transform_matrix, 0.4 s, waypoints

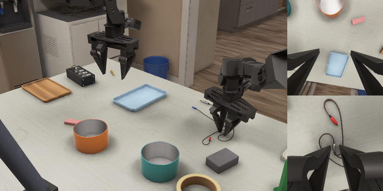R 504 -150 13, 7 4 -100, 34 94 6, 18. L 388 148 158, 0 -1 -100, -2 100 -1, 66. Camera -248 -401 512, 73 51 -45, 57 -82 0
right matrix: -0.939 0.336 0.074 0.504 0.340 0.940 0.039 -0.150 -0.057 0.062 -0.996 0.013; gripper: 0.018
left matrix: -1.000 -0.019 0.000 0.388 -0.019 1.000 -0.009 0.148 0.000 -0.009 -1.000 0.158; gripper: 0.066

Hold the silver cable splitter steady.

right matrix: -0.940 0.333 0.071 0.504 0.336 0.941 0.036 -0.151 -0.054 0.058 -0.997 0.013; gripper: 0.004
left matrix: -1.000 -0.019 0.002 0.388 -0.019 1.000 -0.007 0.149 -0.002 -0.007 -1.000 0.158
